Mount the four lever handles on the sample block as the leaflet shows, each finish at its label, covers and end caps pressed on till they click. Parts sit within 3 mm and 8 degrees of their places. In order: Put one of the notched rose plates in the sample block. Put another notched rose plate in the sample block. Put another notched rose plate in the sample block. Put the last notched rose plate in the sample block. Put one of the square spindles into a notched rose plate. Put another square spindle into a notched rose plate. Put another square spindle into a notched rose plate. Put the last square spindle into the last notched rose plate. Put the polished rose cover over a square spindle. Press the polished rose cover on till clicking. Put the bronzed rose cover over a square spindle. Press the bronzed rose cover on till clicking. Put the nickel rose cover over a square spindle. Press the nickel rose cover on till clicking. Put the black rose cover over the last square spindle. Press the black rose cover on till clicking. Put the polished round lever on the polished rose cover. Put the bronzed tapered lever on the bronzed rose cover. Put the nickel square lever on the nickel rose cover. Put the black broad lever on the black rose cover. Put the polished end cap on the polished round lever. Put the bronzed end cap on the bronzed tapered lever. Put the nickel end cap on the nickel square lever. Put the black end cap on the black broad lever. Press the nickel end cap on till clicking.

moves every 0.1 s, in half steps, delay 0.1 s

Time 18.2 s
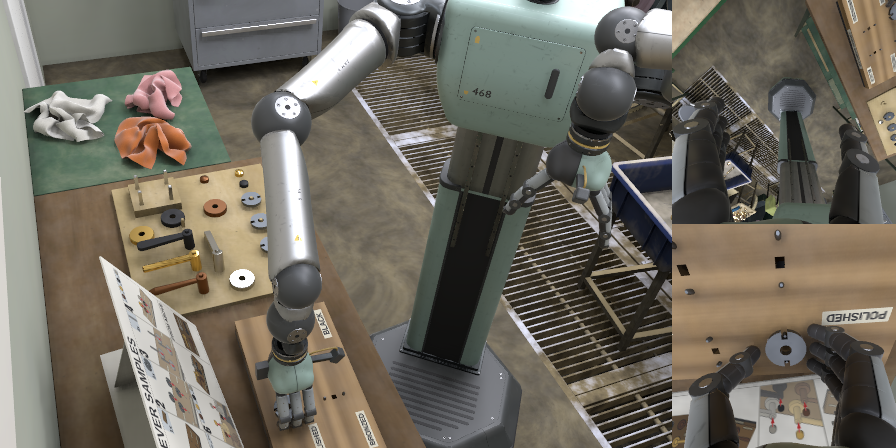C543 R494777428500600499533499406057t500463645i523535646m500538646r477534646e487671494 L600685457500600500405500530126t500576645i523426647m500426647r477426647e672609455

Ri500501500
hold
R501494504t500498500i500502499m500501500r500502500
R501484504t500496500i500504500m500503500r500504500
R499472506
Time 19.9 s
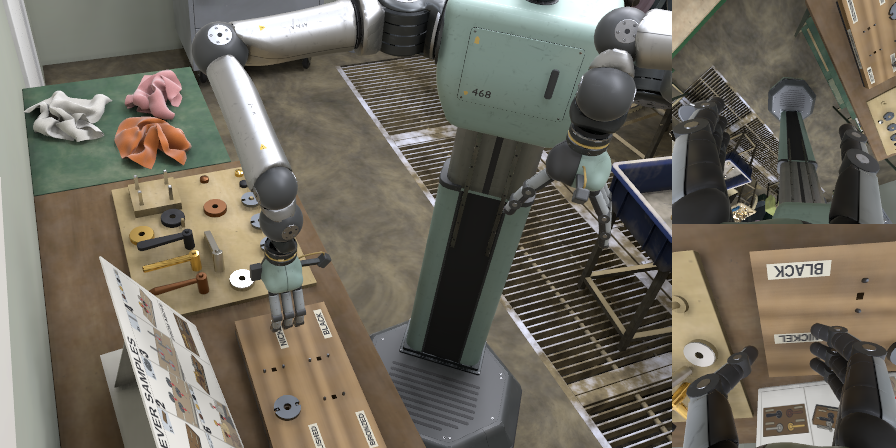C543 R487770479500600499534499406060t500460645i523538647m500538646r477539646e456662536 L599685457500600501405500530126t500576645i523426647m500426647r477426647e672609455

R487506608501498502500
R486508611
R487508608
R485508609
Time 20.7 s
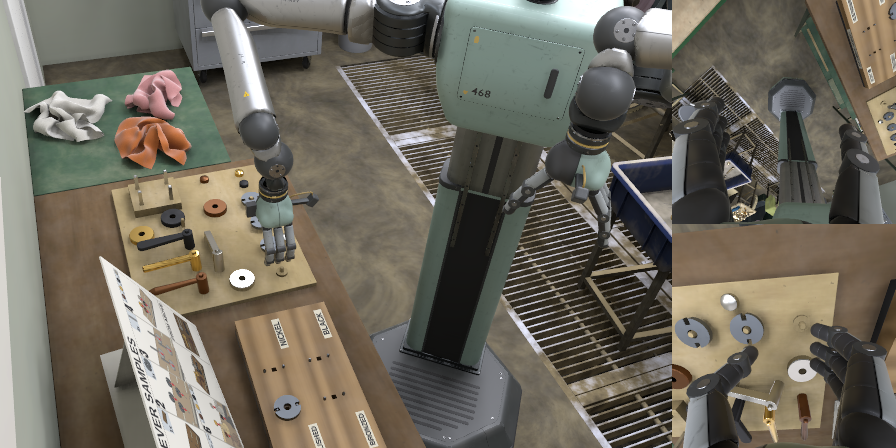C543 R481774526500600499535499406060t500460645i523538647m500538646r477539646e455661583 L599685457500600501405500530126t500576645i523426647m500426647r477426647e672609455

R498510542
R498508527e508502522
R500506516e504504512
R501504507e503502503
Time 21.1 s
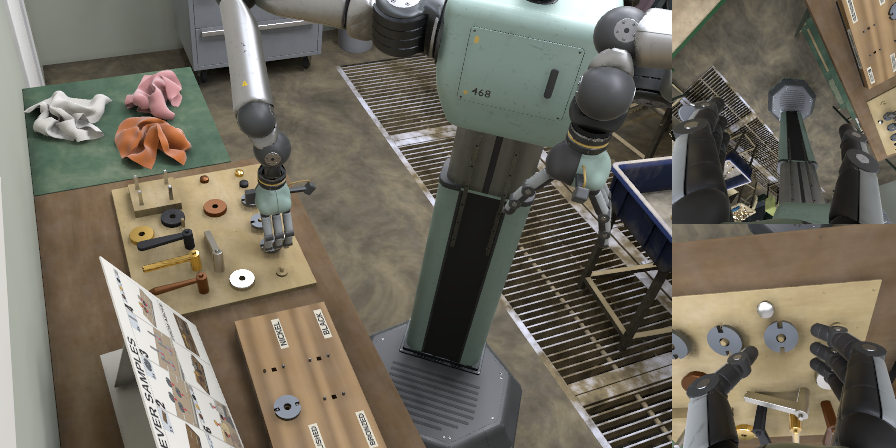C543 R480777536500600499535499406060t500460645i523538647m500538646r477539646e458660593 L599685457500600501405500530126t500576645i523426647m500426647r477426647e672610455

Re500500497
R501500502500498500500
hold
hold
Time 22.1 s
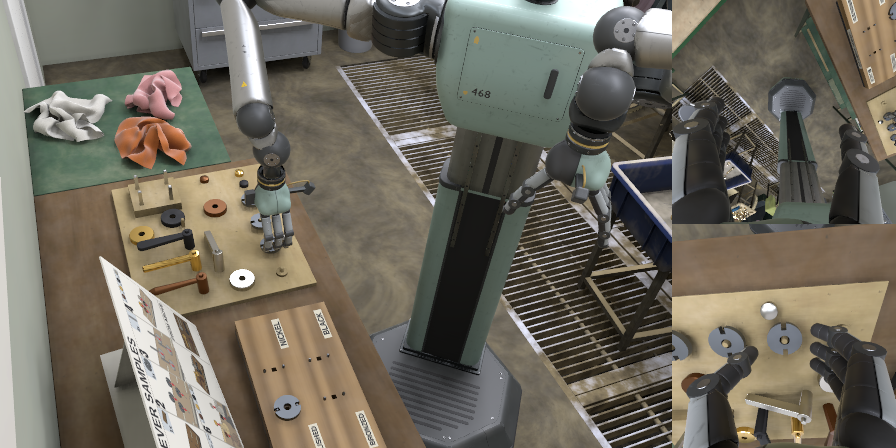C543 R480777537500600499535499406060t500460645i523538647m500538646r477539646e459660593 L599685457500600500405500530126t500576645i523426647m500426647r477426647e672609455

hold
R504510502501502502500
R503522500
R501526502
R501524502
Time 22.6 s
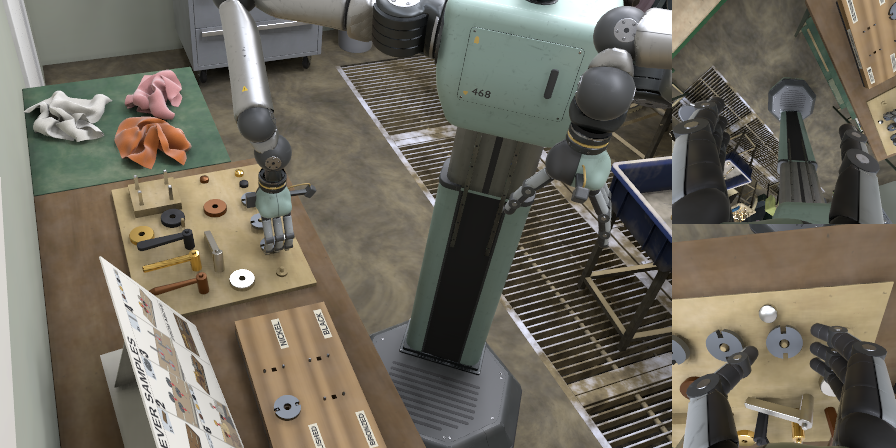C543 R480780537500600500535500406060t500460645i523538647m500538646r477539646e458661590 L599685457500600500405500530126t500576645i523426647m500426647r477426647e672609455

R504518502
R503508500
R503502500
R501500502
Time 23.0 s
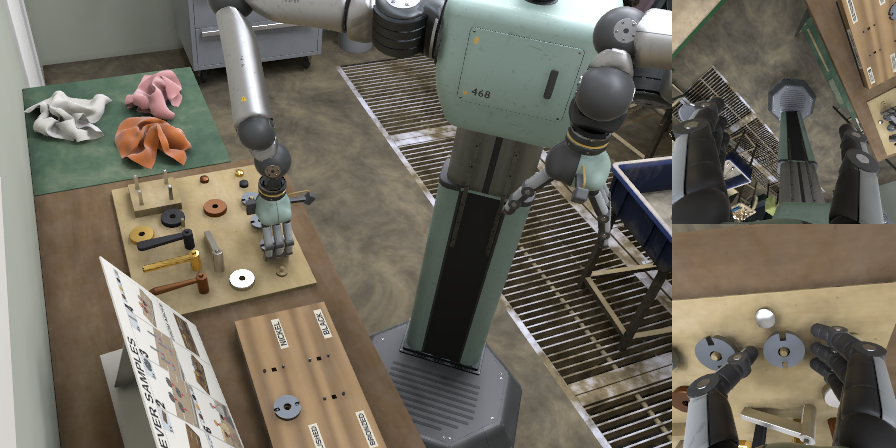C543 R480784537500600500535500406060t500460645i523538647m500538646r477539646e457662587 L599685457500600500405500530126t500576645i523426647m500426647r477426647e672609455

hold
Rt500502500i500498500m500498500r500498500
Rt500505500i500495500m500495500r500495500
Rt500509500i500491500m500491500r500491500
Rt500511500i500489500m500489500r500489500
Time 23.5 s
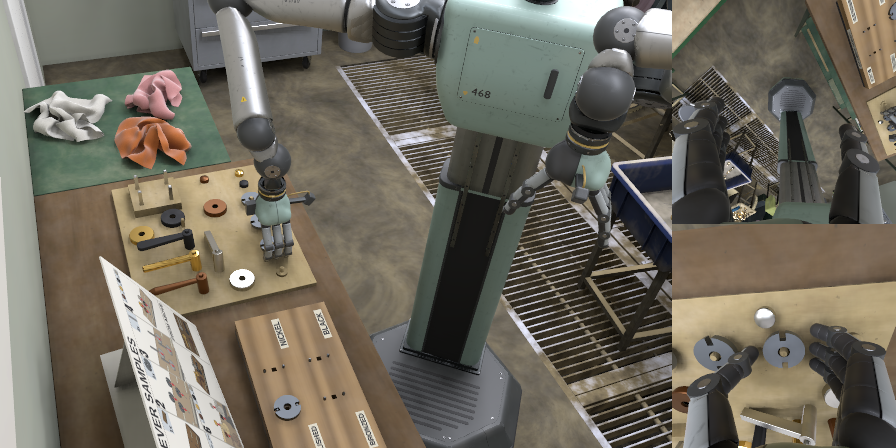C543 R480784537500600500535500406057t500462645i523537647m500537646r477537646e457662587 L599685457500600500405500530126t500576645i523426647m500426647r477426647e672609455

Rt500512500i500489500m500489500r500489500
Rt500502500m500499500
Rt500504499i500501500m500497499r500501500
Rt500509497i500501499m500494498r500501499
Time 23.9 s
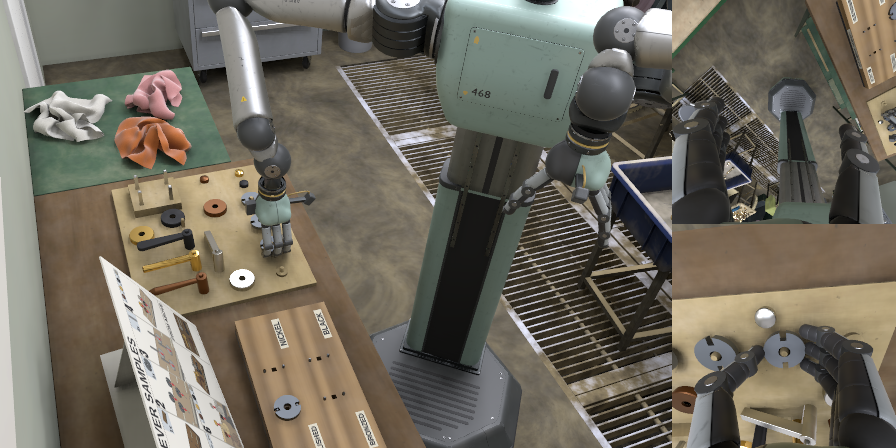C543 R480784537500600500535500406045t500468645i523525647m500531647r477525646e457662587 L599685457500600500405500530126t500576645i523426647m500426647r477426647e672609455

Rt500512497i500499499m500492498r500499499
Rm500491498
Rt500512497i500496499m500488498r500496499
Rm500487498
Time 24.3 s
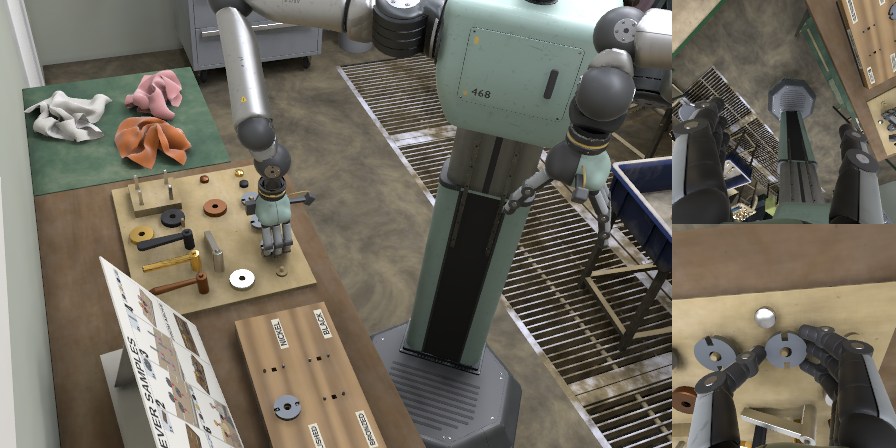C543 R480784537500600500535500406044t500471644i523525646m500533647r477525646e457662587 L599685457500600500405500530126t500576645i523426647m500426647r477426647e672609455

Ri500497500m500486498r500497500
R503496500
R503486500t500512497i500498500m500486497
R505476496
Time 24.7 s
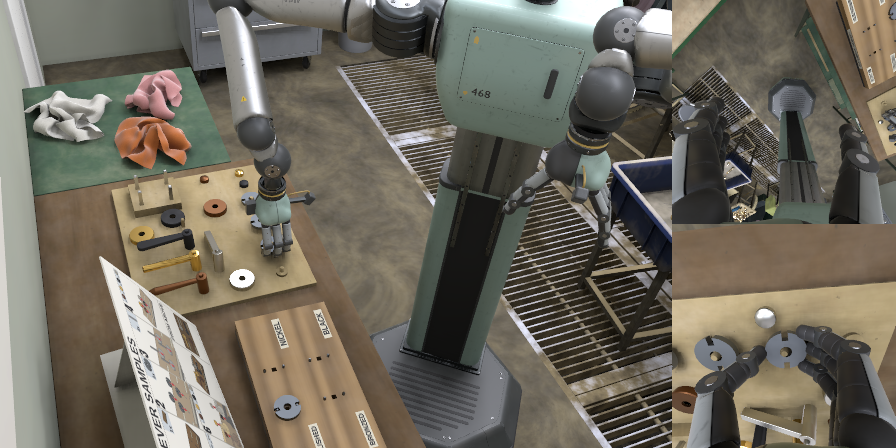C543 R480784537500600500535500406044t500471644i523522646m500532647r477523646e457662587 L599685457500600500405500530126t500576645i523426647m500426647r477426647e672609455

R511470476
R521468447
R530472422500502500500
R536478407
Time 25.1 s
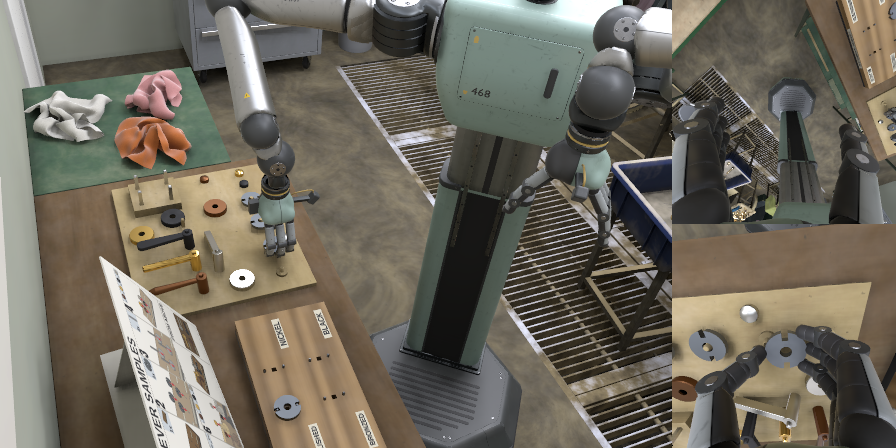C543 R483778529500600500534500406044t500471644i523522646m500532647r477523646e456662585 L599685458500600500405500530126t500576645i523426647m500426647r477426647e672609455

R536484402
R538486400
R539486402499500498500e502506388
R539486402e511504389
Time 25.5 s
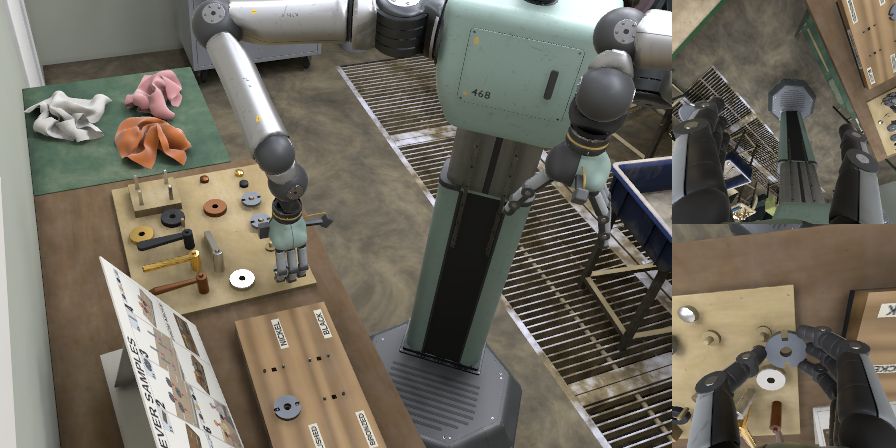C543 R490775508500600500534500406044t500471644i523522646m500532647r477523646e453665562 L599685457501600501405500530126t500576645i523426647m500426647r477426647e672609455

R539488405e518502391
R538490403
R536492402
R539492402
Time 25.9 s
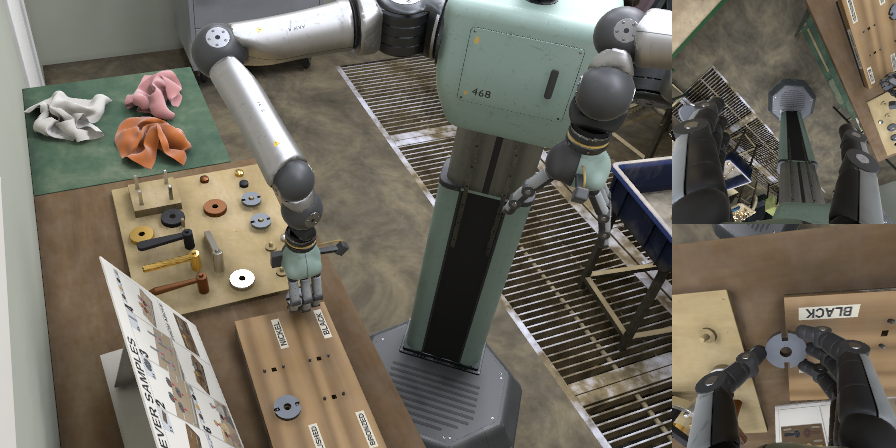C543 R497773486500600500534500406044t500471644i523522646m500532647r477523646e456666538 L599685457500600500405500530126t500576645i523426647m500426647r477426647e672609455

R539494405498502501500
R538494403
R536494404e550500416
R536496404e558498415
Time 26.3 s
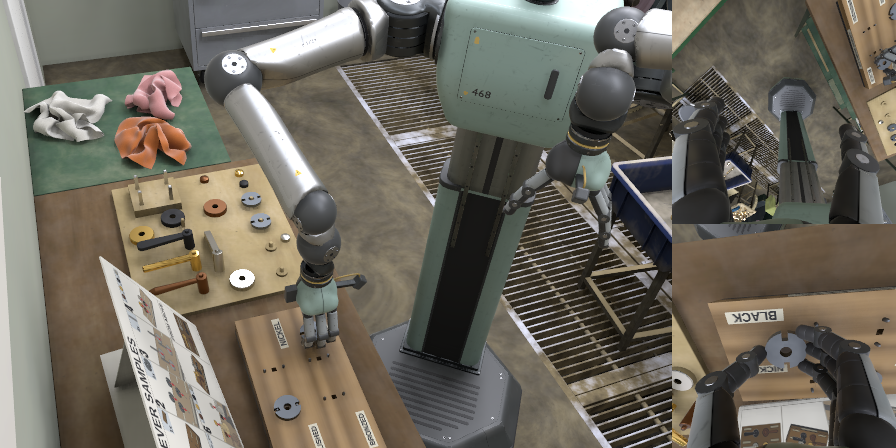C543 R505772464500600500533500406044t500471644i523522646m500532647r477523646e465667518 L599685457500600500405500530126t500576645i523426647m500426647r477426647e672609455

R536498404
R537500406
R531502424
R522504441
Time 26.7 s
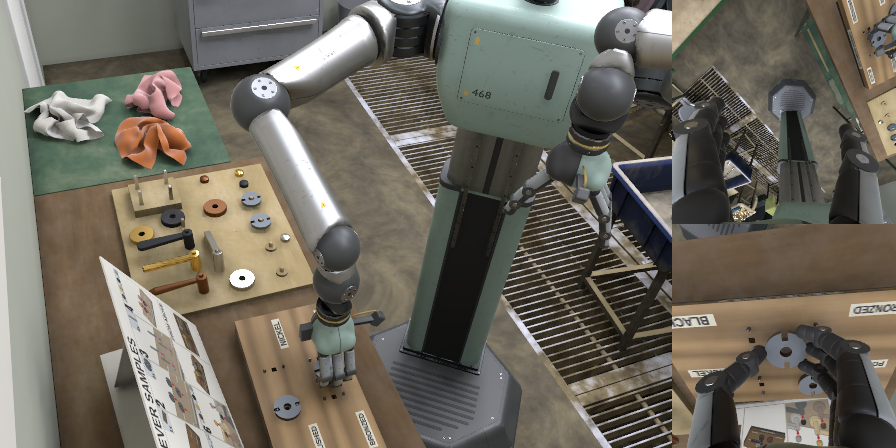C543 R512772443500600500533500406044t500471644i523522646m500532647r477523646e478668501 L600685457500600500405500530126t500576645i523426647m500426647r477426647e672609455

R514504463
R509504480
R505504491
R502504496
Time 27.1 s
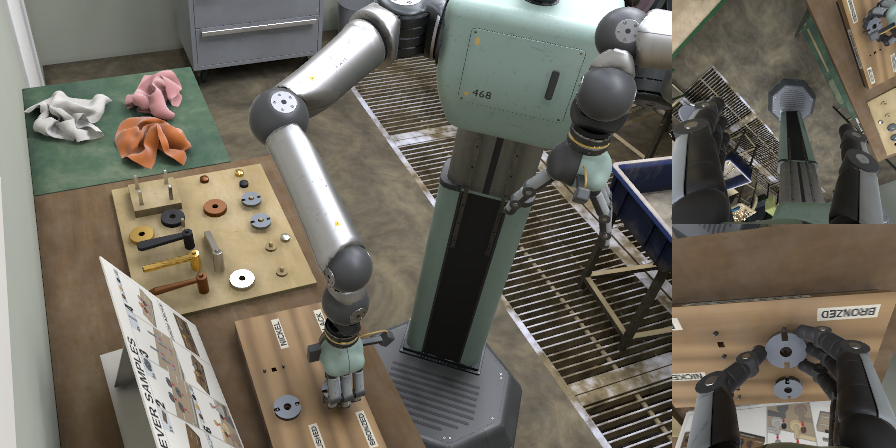C543 R515774435500600500533500406044t500471644i523522646m500532647r477523646e486670494 L600685457500600500405500530126t500576645i523426647m500426647r477426647e672609455

hold
hold
R500496503500502500500
hold
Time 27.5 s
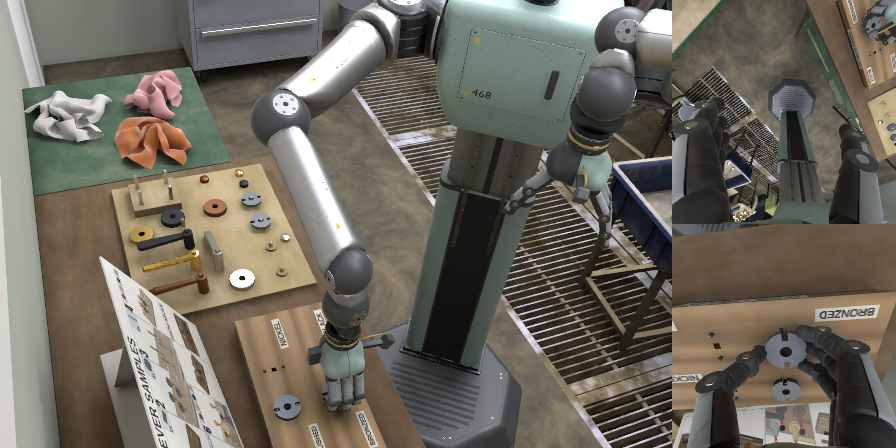C543 R515775434500600500533500406044t500471644i523522646m500532647r477523646e486670494 L600685457500600501405500530126t500576645i523426647m500426647r477426647e672609455

hold
hold
hold
R500498503
hold
R500498503
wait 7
R502502506
R502506509
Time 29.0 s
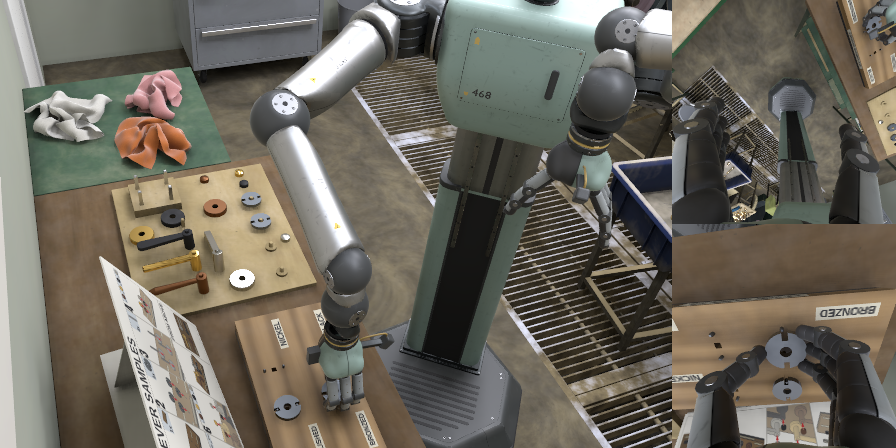C543 R515774434500600500532500405044t500471644i523522646m500532647r477523646e486670494 L600685457500600501405500530126t500576645i523426647m500426647r477426647e672609455

R501508507
R501508504
R500508503
R500506503
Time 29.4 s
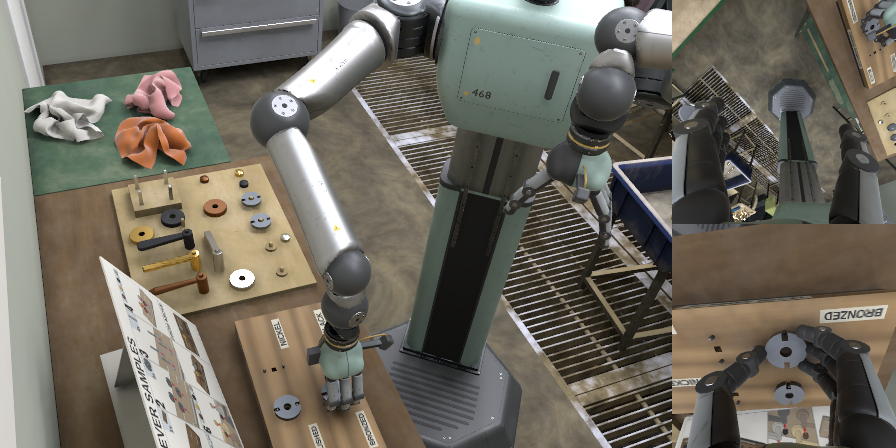C543 R515776435500600500532500405044t500471644i523522646m500532647r477523646e486671494 L600685457500600500405500530126t500576645i523426647m500426647r477426647e672609455

R501504502
hold
hold
Rt500508498m500489498
Rt500503500i500499500m500496500r500499500
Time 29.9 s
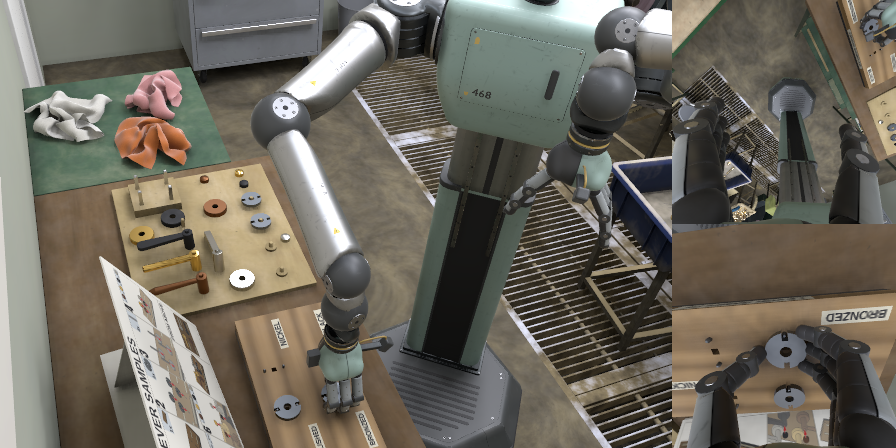C543 R515778435500600500532500405044t500471644i523522646m500532647r477523646e486672494 L600685457500600500405500530126t500576645i523426647m500426647r477426647e672609455

Rt500499500i500501500m500501500r500501500
hold
Ri500502500m500501500r500502500
Rt500500499i500502500m500501500
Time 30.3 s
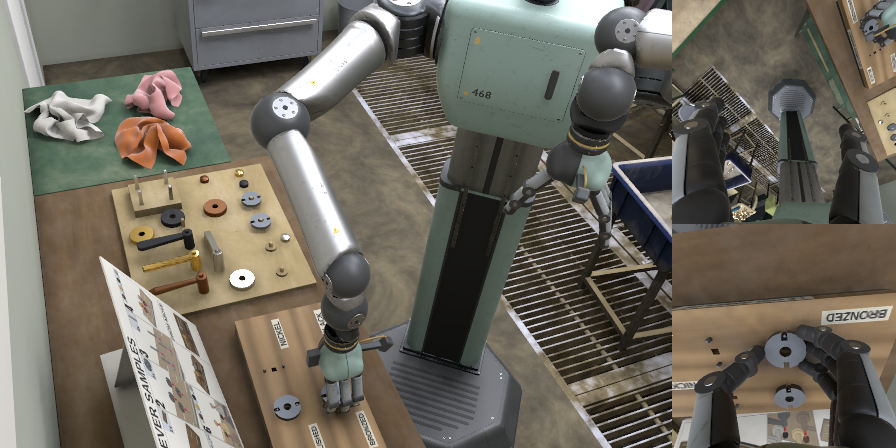C543 R515778435500600499532500405047t500469645i523523646m500533647r477524646e486672494 L600685457500600500405500530126t500576645i523426647m500426647r477426647e672609455

Rt500498500i500504500m500504500r500503500
Rt500494500i500508500m500507500r500508500
Ri500510501m500508500r500509501
Rm500507500
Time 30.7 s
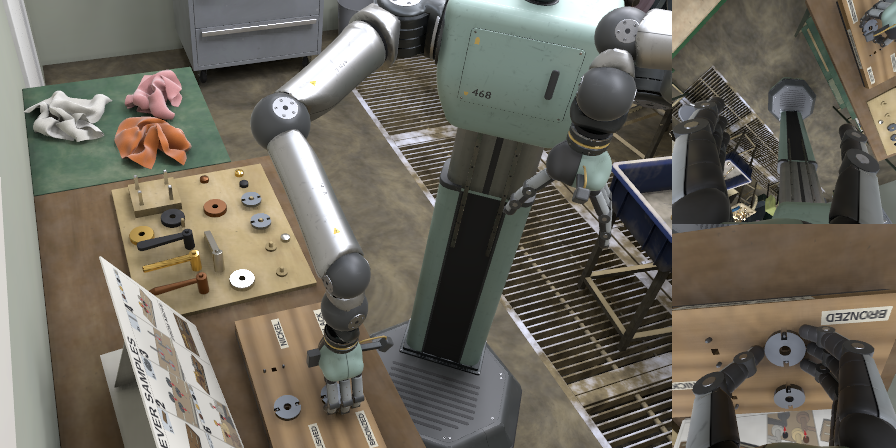C543 R515778435500600500532500405051t500467645i523527646m500535647r477527646e486672494 L600685457500600501405500530126t500576645i523426647m500426647r477426647e672609455

Rt500499500r500504500
Ri500503500r500502500
Rm500498500
R500496503i500503500m500496500
hold
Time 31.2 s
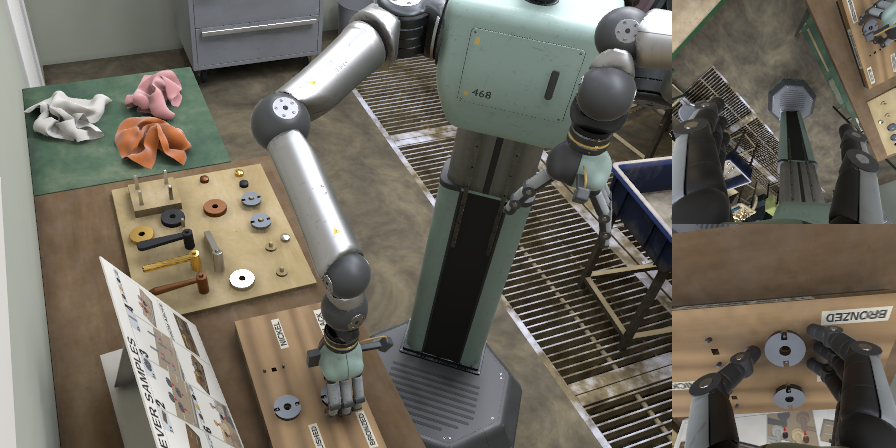C543 R515778435500600500532500405061t500463645i523534646m500542647r477534647e486672494 L600685457500600501405500530126t500576645i523426647m500426647r477426647e672609455

R501496502i500501500m500496500
R501496502m500497500
Ri500499500m500497500
hold
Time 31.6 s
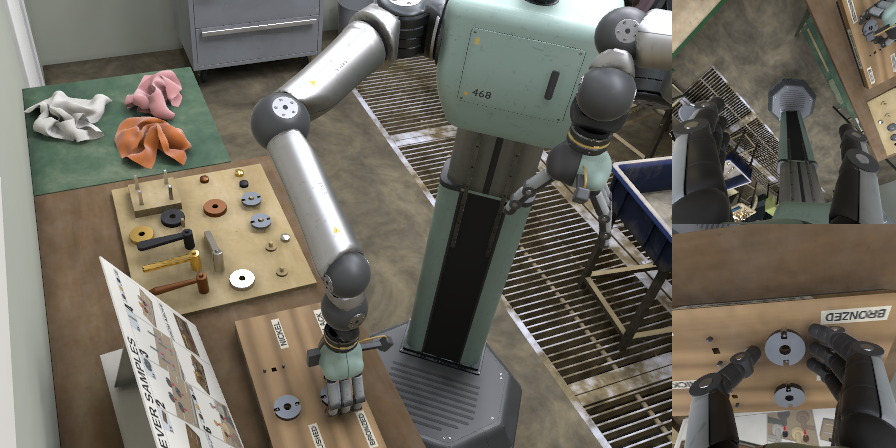C543 R515777435500600500532500405056t500464645i523536646m500537647r477534647e486672494 L600685457500600501405500530126t500576645i523426647m500426647r477426647e672609455

hold
R500484503t500496500i500503500m500503500r500504500
R499472506m500503500
R493464523e478476515
R485464548e461472528
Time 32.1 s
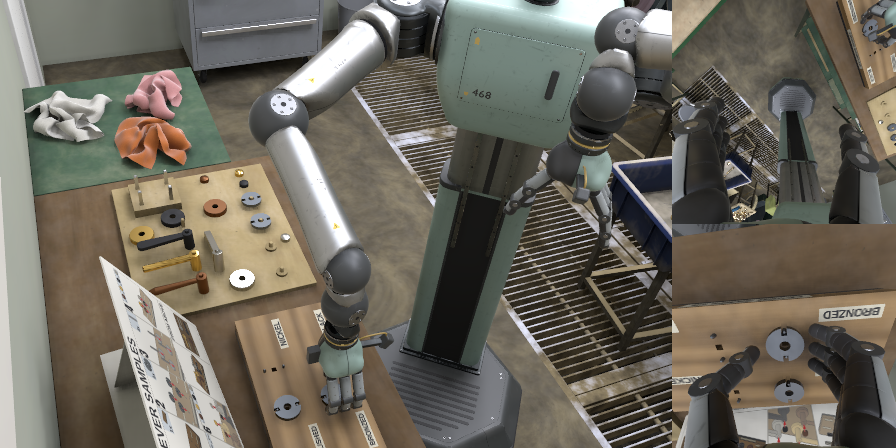C543 R515774435500600500532500405058t500461645i523537646m500537647r477537647e485670495 L600685457500600501405500530126t500576645i523426647m500426647r477426647e672609455

R475474571500498500500
R467486590
R464494598
R465496600502500499500
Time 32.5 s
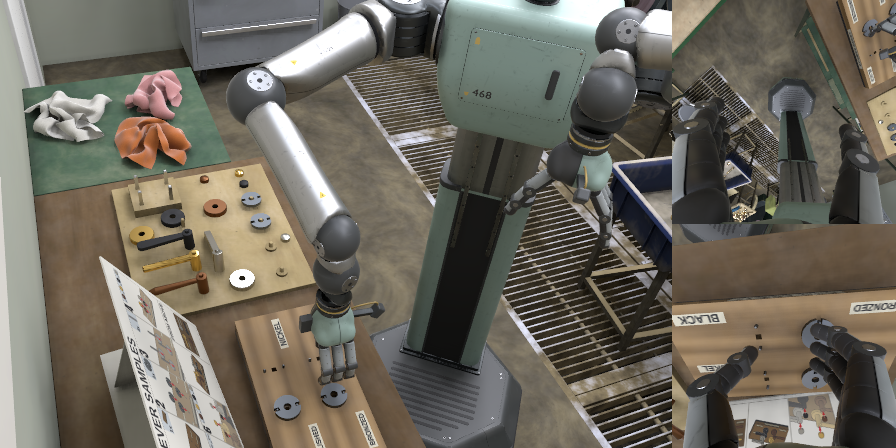C543 R510769450499600499533499406061t500460645i523538646m500538647r477538647e474666505 L600685457500600501405500530126t500576645i523426647m500426647r477426647e672609455

R465498600
R467500596
R466500599e458492582
R466500599e464488583
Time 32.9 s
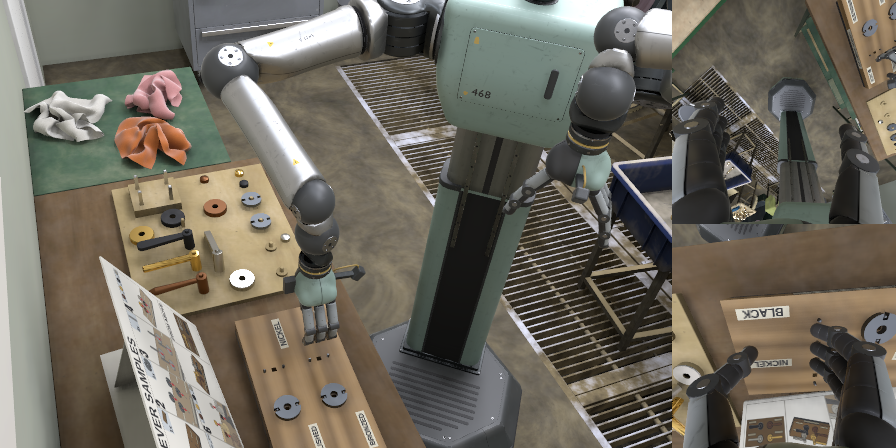C543 R502769471500600499533499406061t500460645i523538646m500538647r477538647e462665523 L599685457500600501405500530126t500576645i523426647m500426647r477426647e672609455

R466500599500498500500
R466502602
R465502600
R465504597
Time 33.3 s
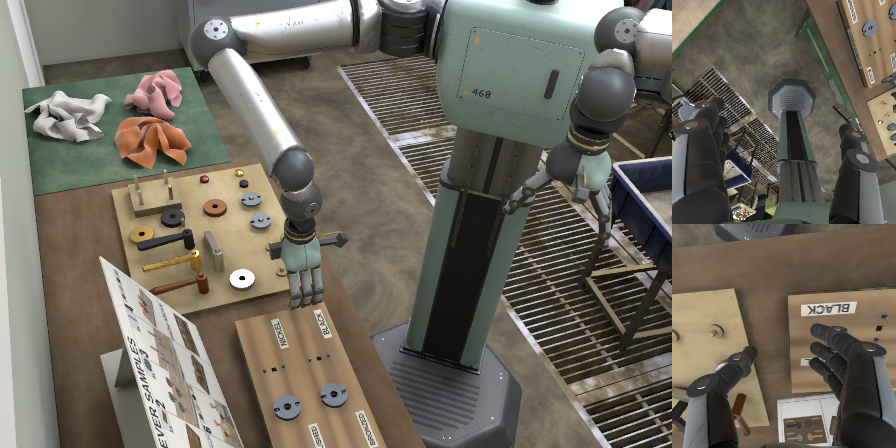C543 R495769493500600499534499406061t500460645i523538646m500538647r477538647e454664545 L599685457500600501405500530126t500576645i523426647m500426647r477426647e672609455

R466504599501500502500
R468504598
R466504599
R465506600
